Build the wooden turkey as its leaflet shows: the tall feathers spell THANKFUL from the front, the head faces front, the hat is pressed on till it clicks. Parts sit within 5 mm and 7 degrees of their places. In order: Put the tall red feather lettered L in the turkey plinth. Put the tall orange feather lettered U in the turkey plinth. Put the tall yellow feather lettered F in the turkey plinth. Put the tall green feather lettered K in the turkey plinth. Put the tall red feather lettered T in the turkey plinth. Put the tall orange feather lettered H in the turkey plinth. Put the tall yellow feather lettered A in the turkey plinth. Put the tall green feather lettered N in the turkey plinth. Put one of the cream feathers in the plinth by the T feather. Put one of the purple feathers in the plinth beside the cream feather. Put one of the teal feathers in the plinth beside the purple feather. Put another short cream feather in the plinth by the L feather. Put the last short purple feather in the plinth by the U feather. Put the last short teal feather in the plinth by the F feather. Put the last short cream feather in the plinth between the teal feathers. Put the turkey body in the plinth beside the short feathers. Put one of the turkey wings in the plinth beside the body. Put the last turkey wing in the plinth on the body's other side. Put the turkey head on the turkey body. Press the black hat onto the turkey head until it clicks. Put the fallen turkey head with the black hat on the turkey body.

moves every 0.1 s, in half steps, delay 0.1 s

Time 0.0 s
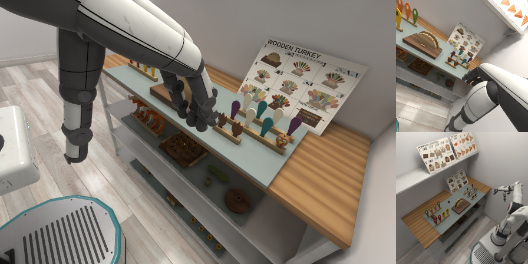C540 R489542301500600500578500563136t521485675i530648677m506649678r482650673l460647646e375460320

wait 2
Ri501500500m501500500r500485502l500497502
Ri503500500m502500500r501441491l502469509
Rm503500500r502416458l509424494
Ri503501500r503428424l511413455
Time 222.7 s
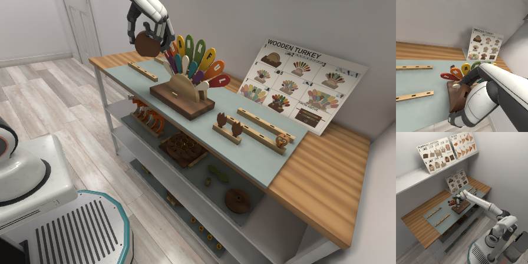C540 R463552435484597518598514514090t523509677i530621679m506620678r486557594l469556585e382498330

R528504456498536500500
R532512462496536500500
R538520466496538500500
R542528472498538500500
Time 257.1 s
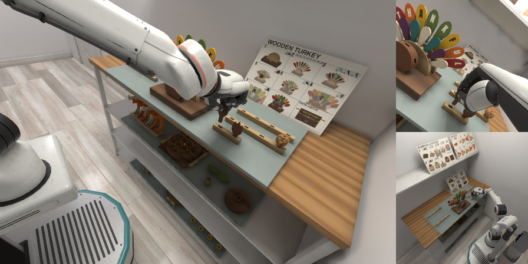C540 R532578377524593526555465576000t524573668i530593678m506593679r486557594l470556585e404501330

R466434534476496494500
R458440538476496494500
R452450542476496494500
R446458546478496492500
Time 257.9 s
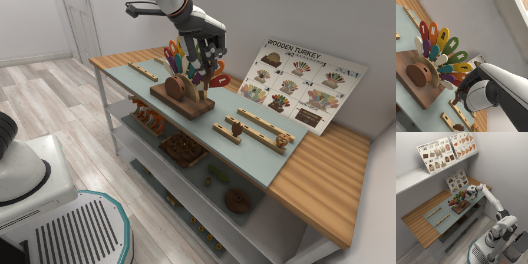C540 R514556394532595495549488587000t524573668i530593678m506593679r486557594l470556585e384498330

R432484552484494490500
R432486552484494490500
R434490552486492488500
R436496552486492488500
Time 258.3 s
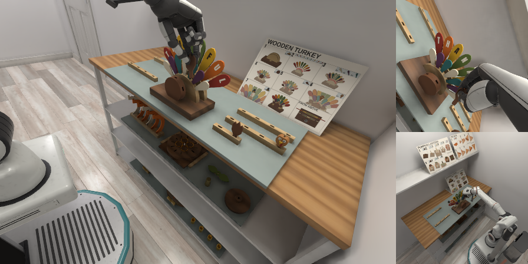C540 R499553405540590483545496589000t524573668i530593678m506593679r486557594l470556585e377498326

R436500552488492490500
R438506552488494492500
R440512552488496490500
R442518554488496488500
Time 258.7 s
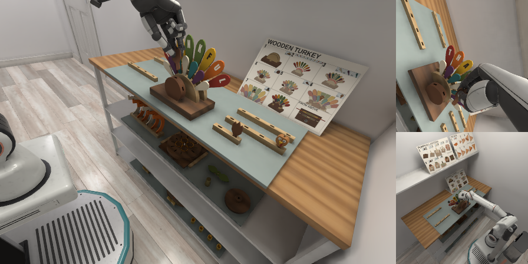C540 R486552416549584477540502592000t524573668i530593678m506593679r486557594l470556585e376498323

R442524552488494488500
R444524550488494486500
R446524548490496484500
R450524546494496484500
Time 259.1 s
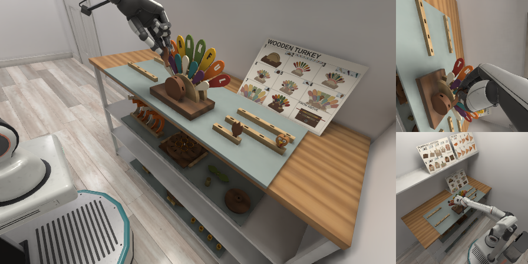C540 R474557428558576471538507592000t524573668i530593678m506593679r486557594l470556585e379498324

R452524544496494482500
R456522538496496478500
R460524532496496476500
R468526524498496476500
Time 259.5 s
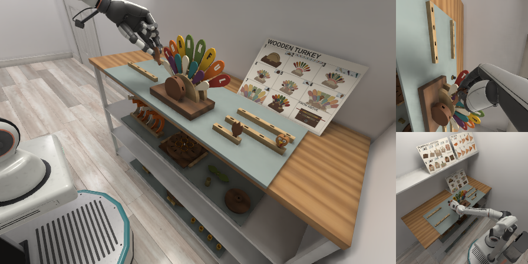C540 R464561438569565469537505593000t524573668i530593678m506593679r486557594l470556585e381498327

R476528516500496476500
R488532502502498476500
R500534490502498476500
R512534478500498478500
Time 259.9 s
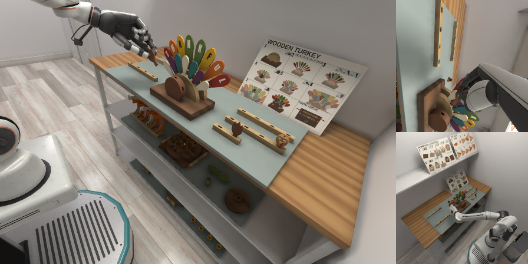C540 R459567442581551470535499594000t524573668i530593678m506593679r486557594l470556585e382498331

R522534470500500482500
R526530470500500488500
R522522474500500492500
R514510482
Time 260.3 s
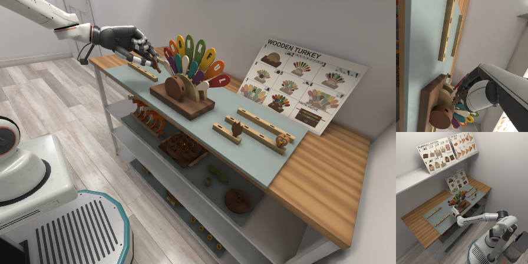C540 R463573437587539471534493594000t524573668i530593678m506593679r486557594l470556585e382498332

R504502492
hold
hold
hold
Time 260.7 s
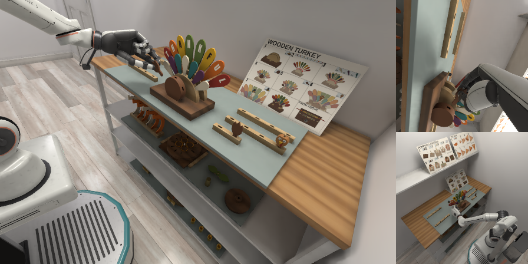C540 R465575435588538471534493594000t524573668i530593678m506593679r486557594l470556585e382498332

hold
R502500498
R504500496
hold
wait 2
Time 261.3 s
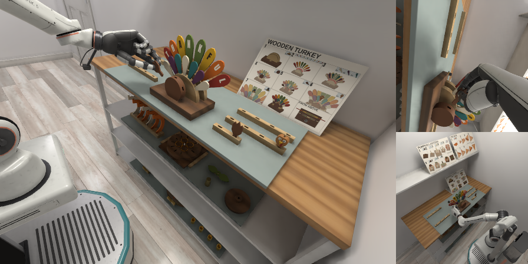C540 R465575435588538471534493594000t524573668i530593678m506593679r486557594l470556585e382498332

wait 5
R504500494502498498500
R508504490504496496500
R510506486506494498500
R510504486506494498500
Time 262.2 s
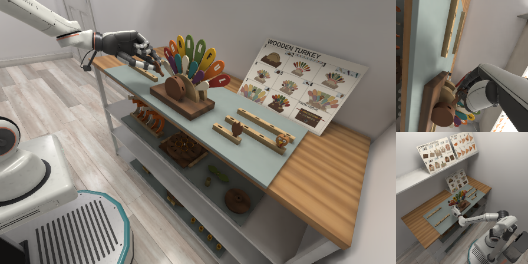C540 R466575434589537474532491594000t524573668i530593678m506593679r486557594l470556585e382498330

R510504486506494498500
R510506486504494498500
R512506486
R514508486
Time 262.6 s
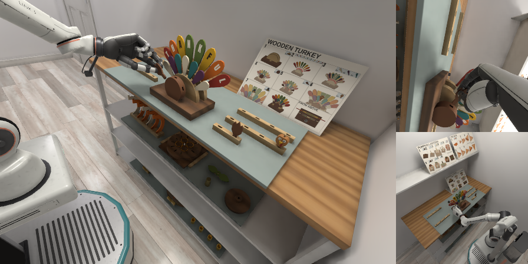C540 R468576432591537479528487595000t524573668i530593678m506593679r486557594l470556585e381498327

R514508488
R512506488
hold
hold
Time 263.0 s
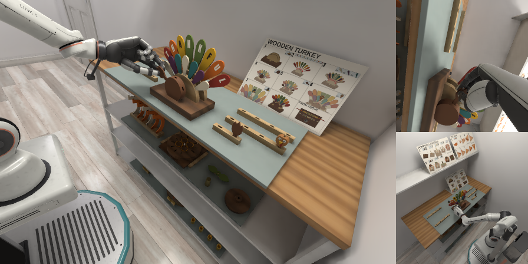C540 R471578429591537479527487595000t524573668i530593678m506593679r486557594l470556585e381498326

hold
R510504490
R516508484
R512506488
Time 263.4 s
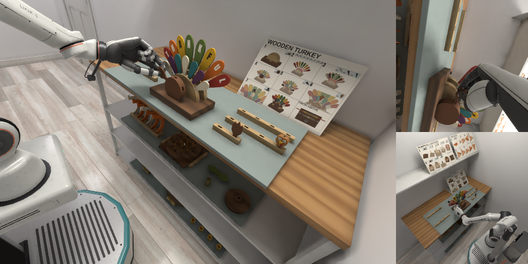C540 R472579428591536479527487595000t524573668i530593678m506593679r486557594l470556585e381498326

hold
hold
Rt499503501i500498500m499501499
Rt498498502i500505499m500506499
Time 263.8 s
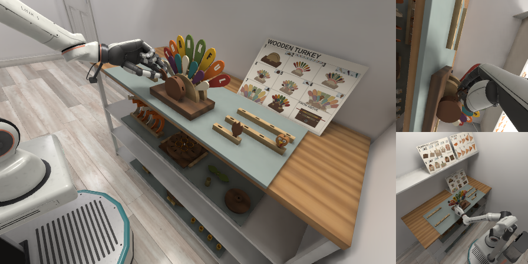C540 R474579427591537479527487595000t524573668i530593678m506593679r486557594l470556585e381498326

Rt497496503i499505500
Rt497494502i499505499m501506499
Rt499494501i499506500m501504501
Rt500499500i500505500m500503501
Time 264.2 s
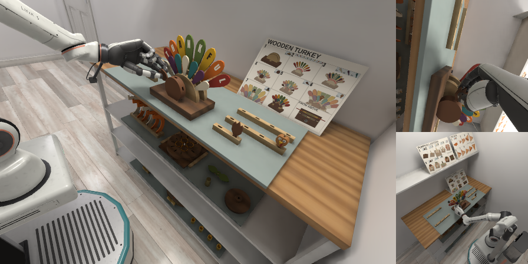C540 R474579427591537479527487595010t521569671i529599678m506600677r486557594l470556585e381498326

Rt501502499i501502500
hold
Rt500502500
hold
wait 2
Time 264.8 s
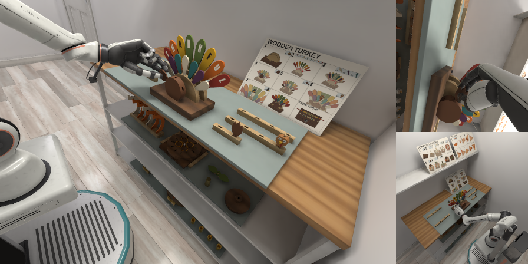C540 R474579427591537479527487595011t522570671i530602678m506602678r486557594l470556585e381498326

R486492510
R472482522
R464474532
R462470536500500504500
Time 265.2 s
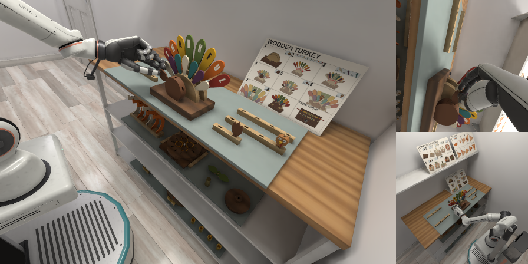C540 R470577430591536479527487595011t522570671i530602678m506602678r486557594l470556585e381498326

R464460534500502512500
R470454528500504516500
R484454518500504520500
R498458504500504522500
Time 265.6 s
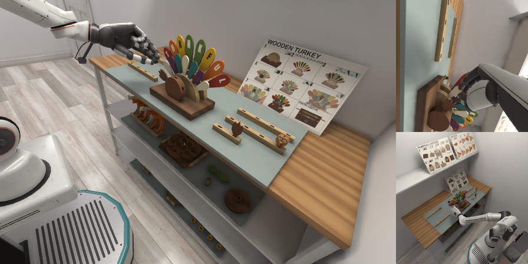C540 R462569437587544477530490595011t522570671i530602678m506602678r486557594l470556585e381498326

R514460490500506524500
R524462478500506524500
R534464470500506522500
R542464462502508522500
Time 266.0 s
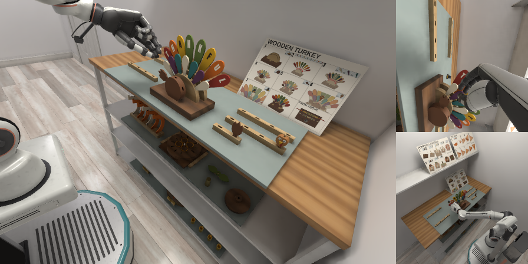C540 R466561434575560473536497593011t522570671i530602678m506602678r486557594l470556585e380498322

R550466454504510522500
R554468450504508520500
R556468448504508518500
R560468446506508516500
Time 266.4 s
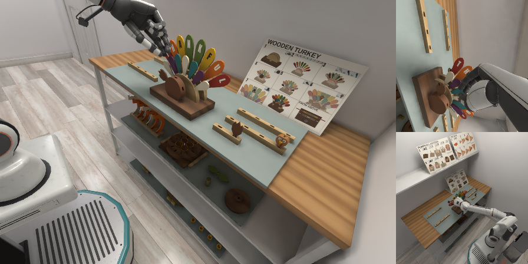C540 R475556425565570470541501591011t522570671i530602678m506602678r486557594l470556585e377498320

R562474444508508516500
R564476444510508516500
R566480442510510516500
R566486444508510514500
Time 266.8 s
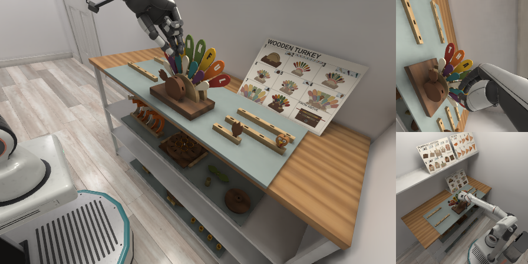C540 R490550411552581472547501588011t522570671i530602678m506602678r486557594l470556585e375498322

R568492444510508514500
R572494442512508514500
R574496440512510512500
R576498440514508512500
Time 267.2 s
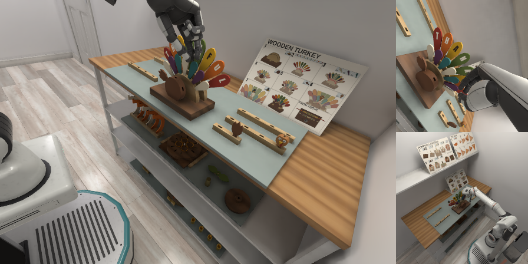C540 R503549401542588476551499586011t522570671i530602678m506602678r486557594l470556585e377498326

R574500440516506512500
R576502438518506510500
R574504438520506508500
R572508438520504508500
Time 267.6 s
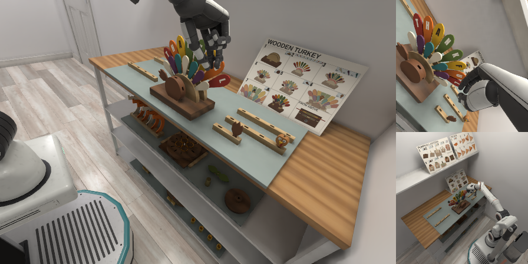C540 R519550389532594486555493583011t522570671i530602678m506602678r486557594l470556585e385498331

R568512438522502506500
R564520440522500504500
R562530442524500504500
R556542446526500504500
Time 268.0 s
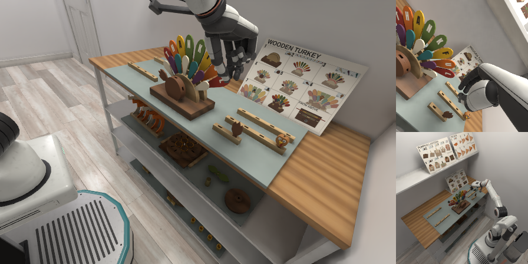C540 R535555375527596504556481580011t522570671i530602678m506602678r486557594l470556585e400500331

R548554452528498504500
R540562458528498504500
R532572466524500504500
R520574476520500502500
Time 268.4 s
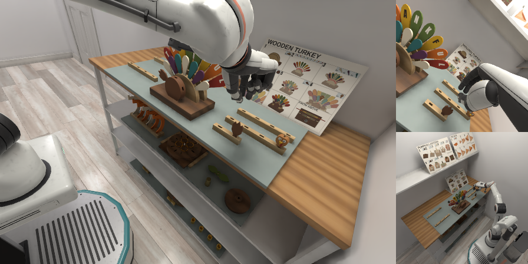C540 R544565367524595522556468576011t522570671i530602678m506602678r486557594l470556585e410502329

R510562488514500500500
R504542494506500500500
R498520498502500500500
hold
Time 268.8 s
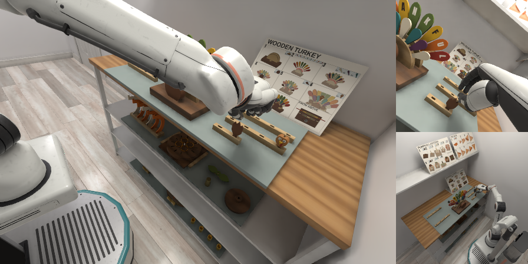C540 R546577365523592531556462573011t522570671i530602678m506602678r486557594l470556585e417505326

R498498500
hold
hold
hold
R496498502
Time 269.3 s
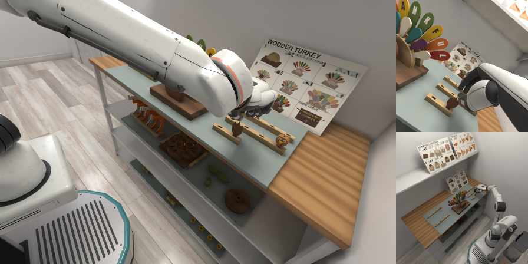C540 R546577365523592530556462573011t522570671i530602678m506602678r486557594l470556585e417505326

R494498502
hold
hold
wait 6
R498514500
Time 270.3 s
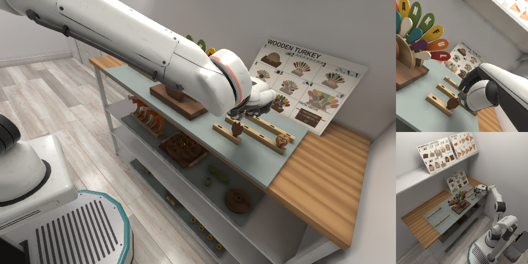C540 R546577365523592530556462573011t522570671i530602678m506602678r486557594l470556585e416505326

R498530500
R498544500
R498544500
R498540498
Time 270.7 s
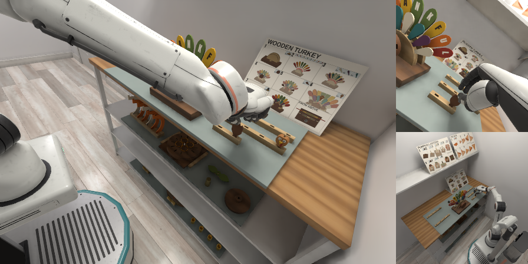C540 R546583365523592530556462573011t522570671i530602678m506602678r486557594l470556585e418506326

R498530498
R498516500
hold
R498498500
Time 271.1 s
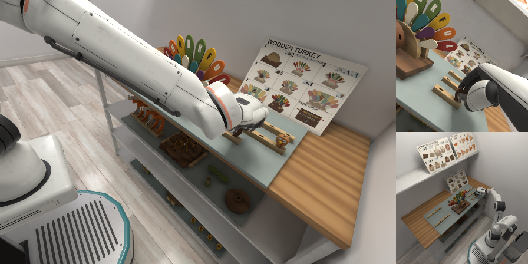C540 R546591365523592531556462573011t522570671i530602678m506602678r486557594l470556585e420507326

hold
Rt501505498i500495501m499493500
hold
Ri500494500m500493499
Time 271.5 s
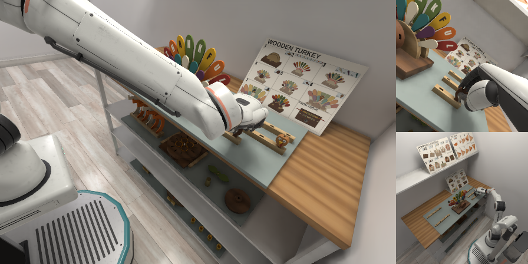C540 R546591365523592530556462573003t523573670i530599679m505597679r486557594l470556585e420507326

Rt501502499i500493499
Rt501504498i500491499m500496499
Rt502505497i499491499m500495499
Rt502508496i499491498m500494499
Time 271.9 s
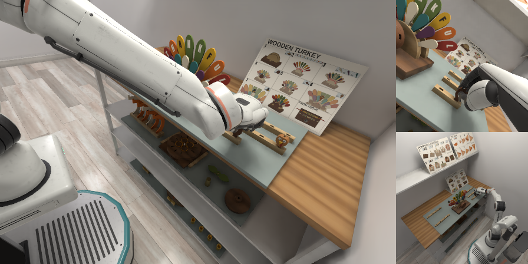C540 R546590365523592530556462573000t523573670i530594679m506594678r486557594l470556585e420507326

Rt503510495i499489497m500494499
Rt504512494
Rt504514492
hold
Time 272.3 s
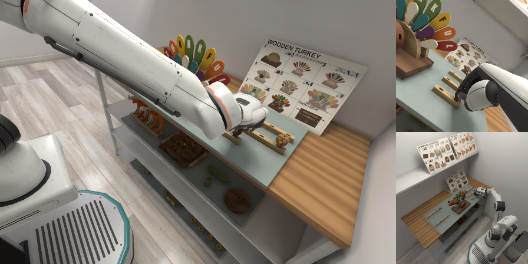C540 R546590365523592530556462573000t523573670i530594679m505592678r486557594l470556585e420507326

hold
hold
R498482500
R498464500
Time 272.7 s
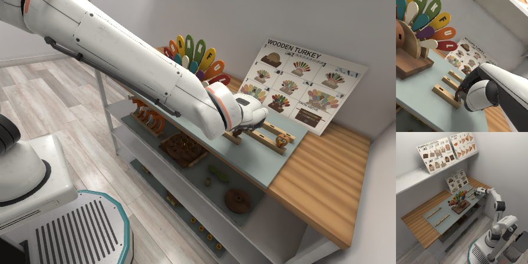C540 R546590365523592530556462573000t524574669i530594679m505592678r486557594l470556585e420507326

R494454500502500502500
R492452504504500506500
R486458508510500512500
R480466514518500520500
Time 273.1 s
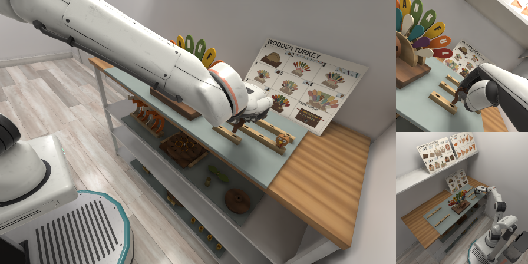C540 R545581366521592533557462572000t524574669i530594679m505592678r486557594l470556585e418506326

R474478518522500524500
R472488520524498526500
R472490520524498526500
R474492520524500528500
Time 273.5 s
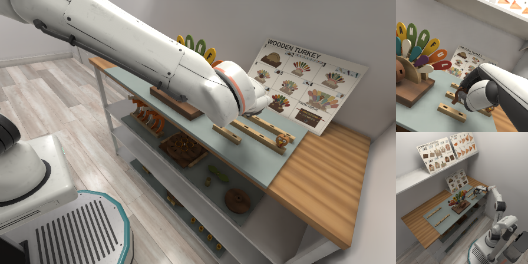C540 R539577371504588548564461566000t524574669i530594679m505592678r486557594l470556585e419506326

R472496522524500528500
R472496522524498526500
R470496520524498526500
R470496520524500528500
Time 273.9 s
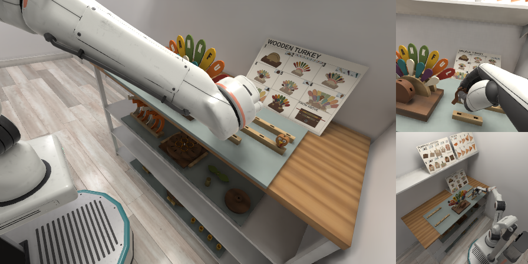C540 R531575377485575564572464559000t524574669i530594679m505592678r486557594l470556585e423508325

R472496522524500528500
R470496522524498526500
R470498522524498526500
R470498522524500526500
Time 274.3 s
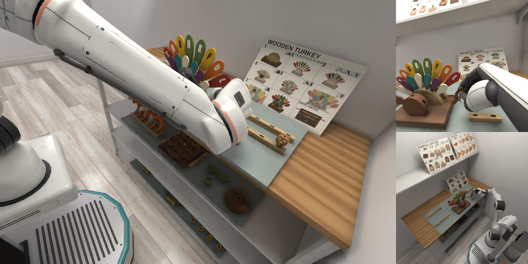C540 R525574382473561575578468554000t524574669i530594679m505592678r486557594l470556585e424509324

R468500524522500526500
R466500526522498526500
R462502530522498524500
R460506532518500520500
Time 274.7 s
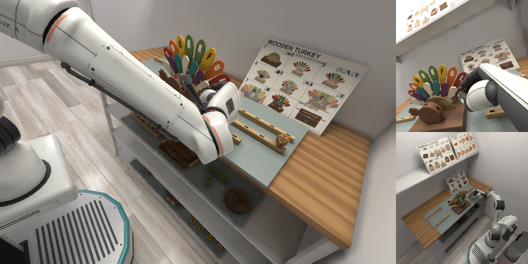C540 R518573388463541584583475549000t524574669i530594679m505592678r486557594l470556585e426509325

R462508528512500514500
R470508522
R482506512
hold
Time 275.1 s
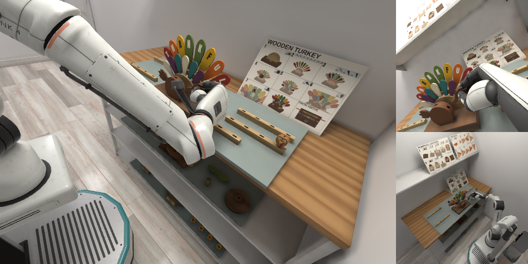C540 R511574394460531586585478547000t524574669i530594679m505592678r486557594l470556585e424508327

hold
R500498500
hold
hold
